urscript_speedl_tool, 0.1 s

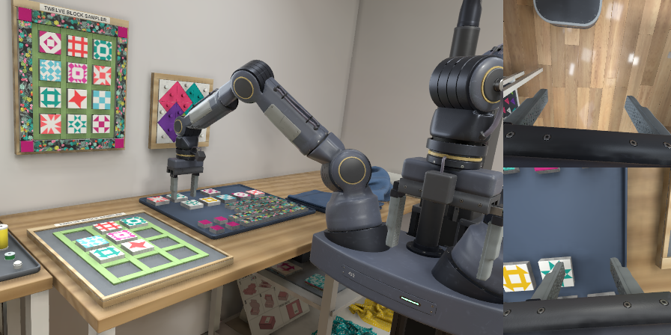R -189 358 1248, 0 100 0, -72 0 -69, 64. L 267 192 499, 0 100 0, 70 0 -71, 110. Base. Camera 421, 2 19 98, 100 -9 0

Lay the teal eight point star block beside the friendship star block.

speedl(in_tool([-0.073, -0.138, 0.037, 0.01, -0.03, 0.04]), a=5) # right
rq_move(107) # right
speedl(in_tool([0.000, 0.000, 0.000, 0.00, 0.00, 0.00]), a=5) # left
rq_move(0) # left
set_base([0.000, 0.000, 0.00])
